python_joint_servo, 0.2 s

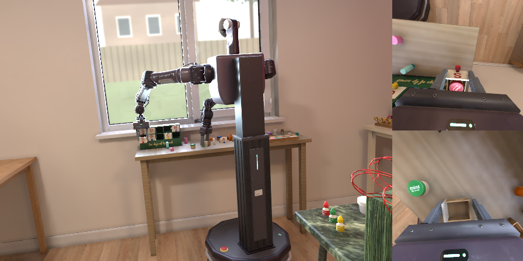R joints 76 0 -113 77 -55 -15 121, 442 89 26, 14 14 -98, 71 -71 0, 71. L joints 91 56 -122 58 -62 16 -94, 520 516 98, 0 0 -100, 17 99 0, 51. Torso joints 769. Base. Camera -1496 730 481, 94 -28 -17, -30 -95 -7
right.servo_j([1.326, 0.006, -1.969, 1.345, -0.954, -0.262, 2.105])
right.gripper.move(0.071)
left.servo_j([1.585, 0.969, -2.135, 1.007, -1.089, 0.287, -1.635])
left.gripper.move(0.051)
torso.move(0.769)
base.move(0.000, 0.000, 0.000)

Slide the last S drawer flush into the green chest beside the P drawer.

right.servo_j([1.348, 0.020, -1.945, 1.379, -0.985, -0.261, 2.122])
left.servo_j([1.585, 0.970, -2.135, 1.008, -1.089, 0.286, -1.635])
left.gripper.move(0.043)
